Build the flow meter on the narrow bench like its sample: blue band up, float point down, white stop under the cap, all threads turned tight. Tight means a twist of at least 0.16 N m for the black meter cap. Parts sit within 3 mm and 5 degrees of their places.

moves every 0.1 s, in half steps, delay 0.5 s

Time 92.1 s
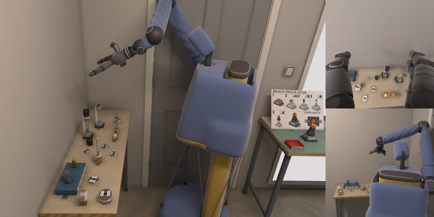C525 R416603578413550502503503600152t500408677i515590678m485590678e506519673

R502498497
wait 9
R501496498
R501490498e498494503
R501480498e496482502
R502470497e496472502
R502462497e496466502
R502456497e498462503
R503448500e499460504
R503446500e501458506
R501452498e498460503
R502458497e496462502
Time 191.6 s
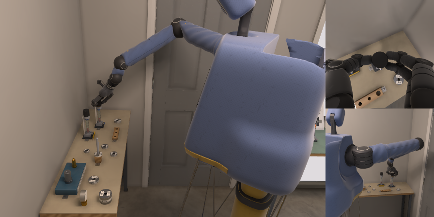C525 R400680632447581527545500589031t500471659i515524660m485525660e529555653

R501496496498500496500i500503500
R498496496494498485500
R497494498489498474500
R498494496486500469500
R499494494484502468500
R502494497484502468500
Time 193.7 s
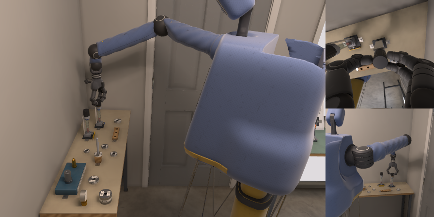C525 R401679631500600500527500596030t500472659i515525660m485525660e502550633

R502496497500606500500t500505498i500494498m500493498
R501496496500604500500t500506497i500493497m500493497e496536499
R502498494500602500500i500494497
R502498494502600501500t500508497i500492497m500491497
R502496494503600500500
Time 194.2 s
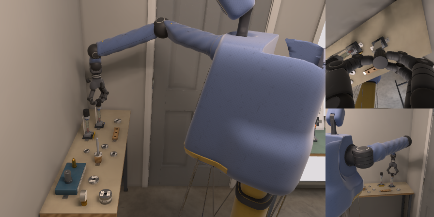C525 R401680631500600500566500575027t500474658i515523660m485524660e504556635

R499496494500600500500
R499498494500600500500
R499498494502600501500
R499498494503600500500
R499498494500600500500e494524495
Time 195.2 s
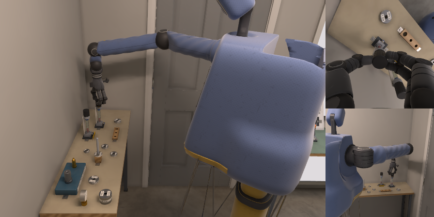C525 R401680632501600499547499412027t500474658i515522660m485523660e506572638

R498498496500596500500e490514493
R498498496501596498500e490504490
R498498496501596498500e492502491
R498498496501596498500e490502490
R498498496500594500500e492500494
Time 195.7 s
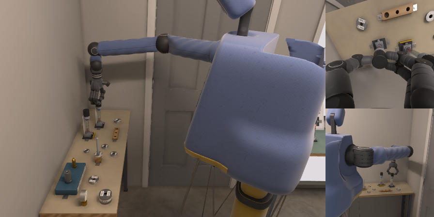C525 R401680631500600499466499406027t500473658i515522660m485523660e507577639

R500498497502596501500t500508497i500494497m500493497
R500498497503596500500t500503499i500498499m500497499e493504492
R500498497501596498500t500499500i500501500m500501500e489502489
R500498497500552500500t500498500i500502500m500502500e488484493
R500498497500476500500t500497500i500504500m500504500
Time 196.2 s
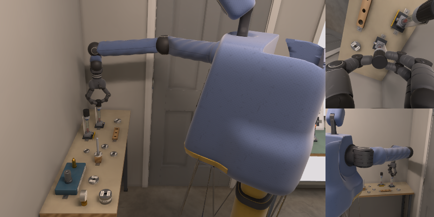C525 R401680631500600499405500469027t500473658i515522660m485523660e507579639

R501496498500420500500t500496500i500505500m500504500
R501496498500402500500
R501494498500400500500t500498500i500502500m500502500e490476493
R501496496498400499500t500501500i500502500m500502500
R501496496498400499500i500502500
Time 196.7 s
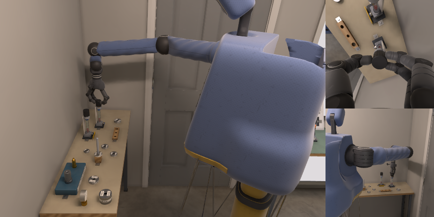C525 R401680631500600500409500542030t500471658i515523660m485524660e507576639

R501496496500400500500t500502500e488478493
R502496497500400500500
R501496498500400500500
R501498498500400500500e487474487
R501496498500400500500
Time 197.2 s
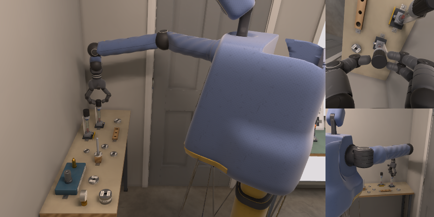C525 R401680631500600500411500454038t500468658i515528660m485528660e506569638

R501494496500400500500
R502498497500400500500
R501496498500398500500e487472485
R502496497500396500500
R501494496500394500500
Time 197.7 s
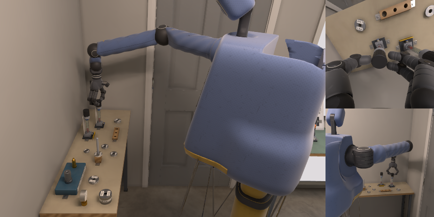C525 R401680631500600500486500401037t500469658i515529660m485529660e504561636

R502498497500396500500e484468478
R500496497500396500500
R502496497498396499500
R501494498498394499500
R501496498499392502500
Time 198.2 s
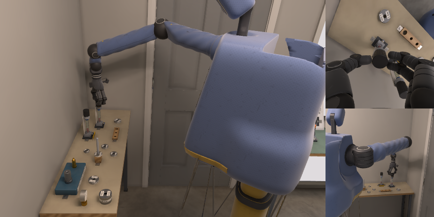C525 R401680631500600500574500433037t500469658i515529660m485529660e502552633

R501498496499390502500
R501496498500390500500t500504500i500497500m500497500e480466467
R500496497500394500500t500505500i500495500m500495500
R500494497500400500500i500495500m500495500
R502496497500430500500t500498500i500495500m500495500
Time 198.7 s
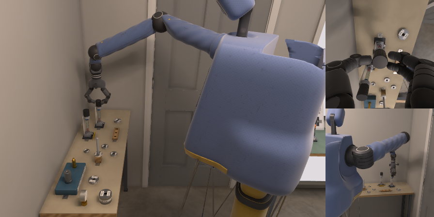C525 R401680631501600500597499526037t500469658i515529660m485529660e499541628

R504496498499472502500i500495500m500501500
Rt500500499i500499500m500499500
Rt500505498i500498498m500497498
Rt500506498i500497498m500495498
R498496496502532501500t500504499i500498499m500497499e503538520
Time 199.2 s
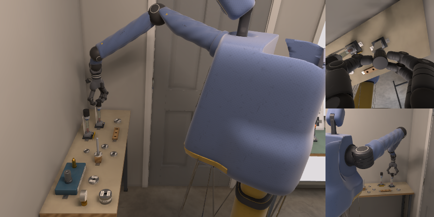C525 R401680631501600501533499595029t500473659i515524660m485525660e495531620

R500496497502574501500t500504499i500497499m500497499
R502498497500600500500t500504498i500496498m500494497
R502498497500608500500t500505498i500495498
R501496496500610500500t500506497i500494497m500493497
R501496496501608498500t500507497m500493497
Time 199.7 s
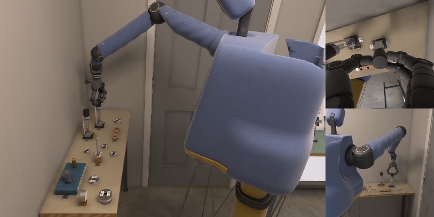C525 R401680631500600500530500595028t500473658i515523660m485524660e496533622

R501496496501606498500
R499496494500604500500t500508497i500492497m500491497
R502496494500602500500
R500496493502592501500
R499498494502588501500e496528499
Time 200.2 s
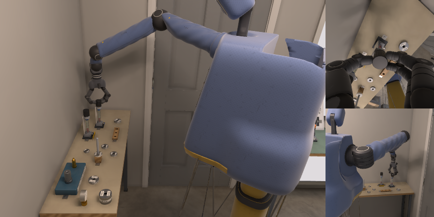C525 R401680632500600500595500531027t500473658i515522660m485524660e500545630

R499498494500592500500
R499498494500598500500
R499498494500602500500e499538504
R498498493503600500500
R498498493503600500500
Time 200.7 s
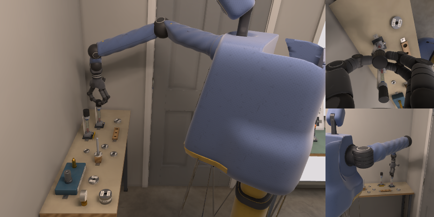C525 R401680632500600500581500442027t500474658i515522660m485523660e503554635

R496498495502600501500
R498498496500600500500e497536500
R498498496500600500500
R498498496501600498500
R498498496501600498500e493530492
